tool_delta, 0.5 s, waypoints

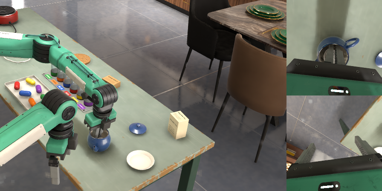R -164 765 763, 0 100 0, 8 0 100, 110. L -91 914 1081, -12 98 13, 77 1 64, 5. Camera 1756, 5 55 83, 100 -10 0

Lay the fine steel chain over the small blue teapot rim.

R500500500500500500500 L501500525500500500502
